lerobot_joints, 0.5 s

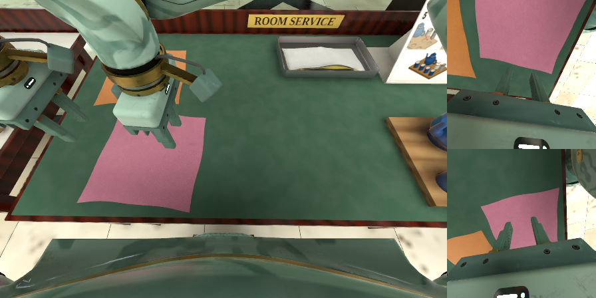R joints 125 -5 -94 100 -100 98 -12, 362 97 952, -1 -1 -100, -100 9 0, 40. L joints 100 72 -69 136 148 -129 17, 377 290 948, 0 0 -100, -100 8 0, 36. Torso joints 208. Base. Head 0 63. Camera 189 0 1220, 45 0 -89, 0 -100 0
{"right_j1.pos": 125.1, "right_j2.pos": -4.7, "right_j3.pos": -93.7, "right_j4.pos": 99.8, "right_j5.pos": -100.0, "right_j6.pos": 98.3, "right_j7.pos": -12.4, "right_grip.pos": 36, "left_j1.pos": 100.4, "left_j2.pos": 72.0, "left_j3.pos": -69.1, "left_j4.pos": 135.7, "left_j5.pos": 147.9, "left_j6.pos": -129.1, "left_j7.pos": 16.7, "left_grip.pos": 33, "t1.pos": 208.2, "forward.pos": 0.0, "left.pos": 0.0, "turn_left.pos": 0.0, "pan.pos": -0.1, "tilt.pos": 63.0}

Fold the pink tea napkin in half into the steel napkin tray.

{"right_j1.pos": 120.0, "right_j2.pos": -5.5, "right_j3.pos": -98.1, "right_j4.pos": 101.0, "right_j5.pos": -103.8, "right_j6.pos": 93.6, "right_j7.pos": -8.5, "right_grip.pos": 50, "left_j1.pos": 90.2, "left_j2.pos": 72.4, "left_j3.pos": -69.1, "left_j4.pos": 136.3, "left_j5.pos": 134.4, "left_j6.pos": -121.9, "left_j7.pos": 9.8, "left_grip.pos": 50, "t1.pos": 208.2, "forward.pos": 0.0, "left.pos": 0.2, "turn_left.pos": 0.0, "pan.pos": 0.0, "tilt.pos": 62.9}
